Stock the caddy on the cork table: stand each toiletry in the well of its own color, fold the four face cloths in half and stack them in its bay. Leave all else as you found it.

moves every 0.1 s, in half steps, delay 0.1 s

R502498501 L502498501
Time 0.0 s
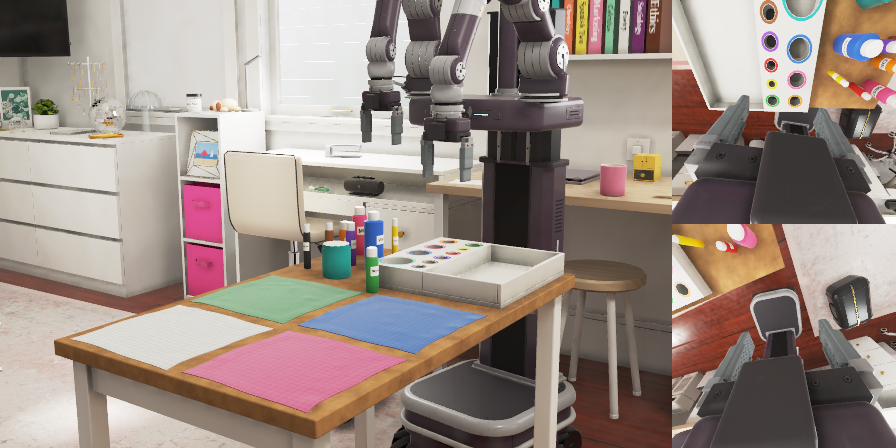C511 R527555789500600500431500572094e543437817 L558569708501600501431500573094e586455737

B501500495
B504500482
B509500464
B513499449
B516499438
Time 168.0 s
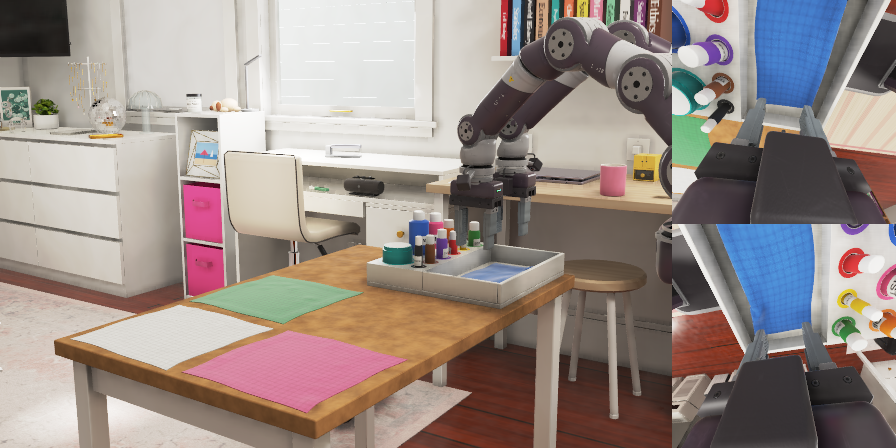C511 R589595694500600500420500560050e640498670 L566597661500600501580500440050e601499616

R497502500 L496502502500500500500
hold
hold
hold
B500502500
B500507500
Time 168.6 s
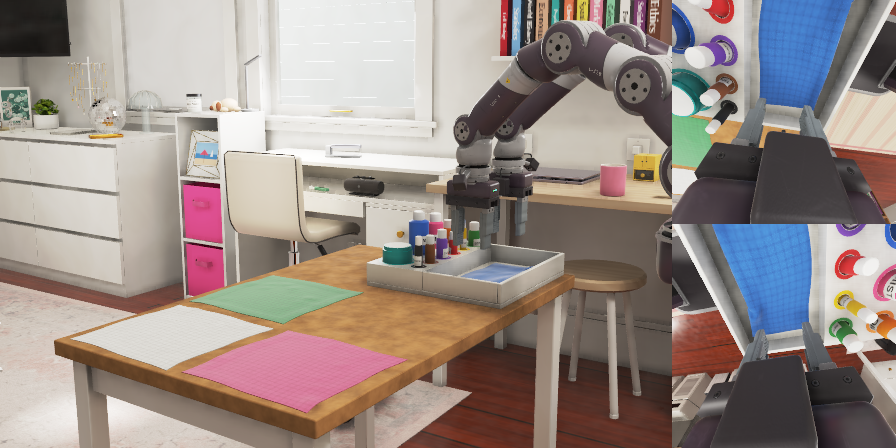C511 R589595694500600500420500560050e639499671 L565597662500600500580500440050e600500617

B501514500
R500500497 B501522500
B501530500
B501537500
B502545501
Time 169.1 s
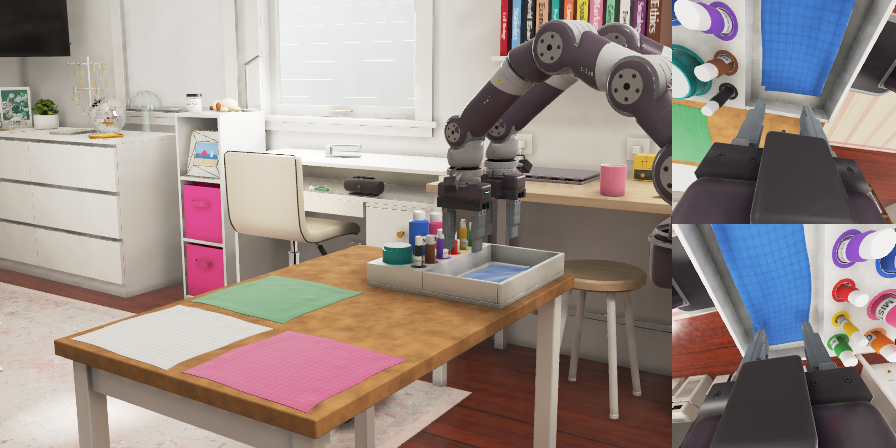C511 R581595685500600500420500560050e631499661 L557597652500600500580500440050e592500607

B502551501
B502556500
B502560500
B502564500
B502568501
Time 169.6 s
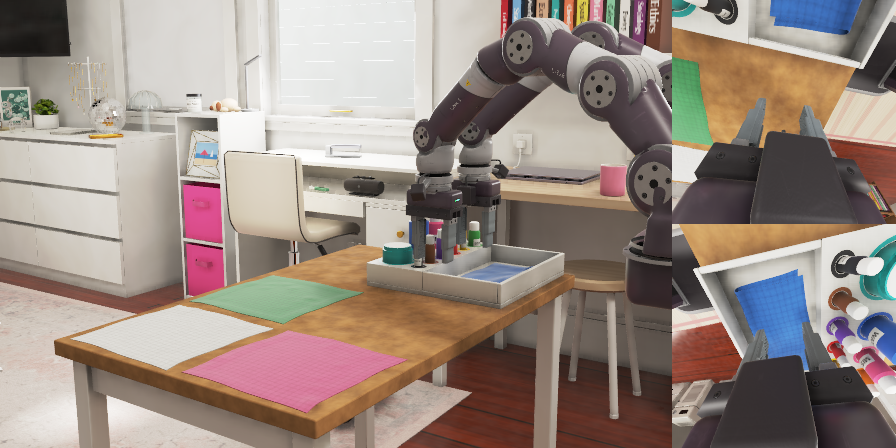C511 R564595665500600500420500560050e616499643 L540597632500600500580500440050e577500589

B503572501
B503574501
B503574500
B502575500
B502575500
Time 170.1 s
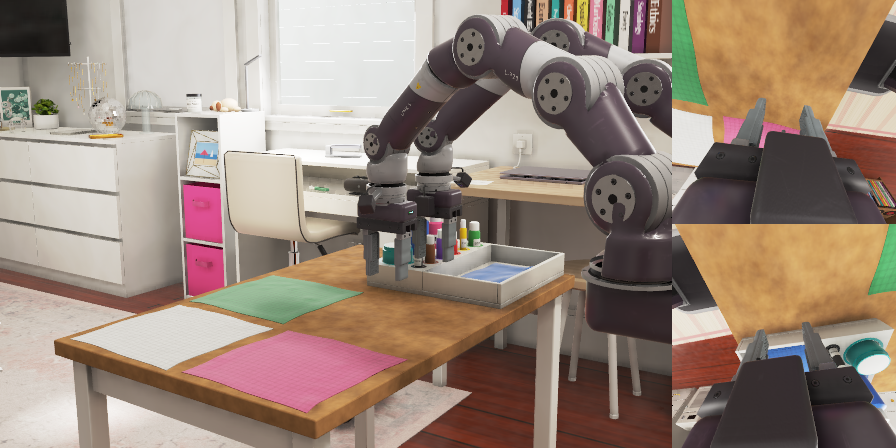C511 R537595632500600500420500560050e588499608 L513597599500600500580500440050e548500554

B502572501
B503570501
B503566501
B503563500
B502559500
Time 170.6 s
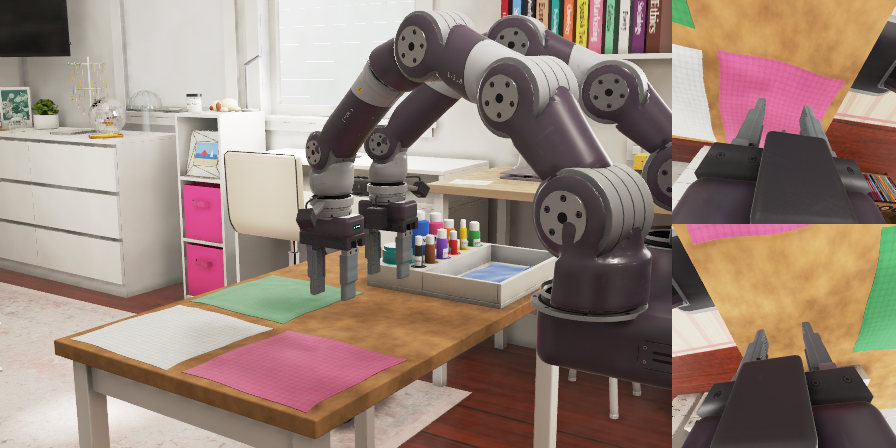C511 R516595606501600500420500560050e569499585 L492597573500600501580500440050e530500531

B502554500
B501548501
B501542501
B501534500
B501526500
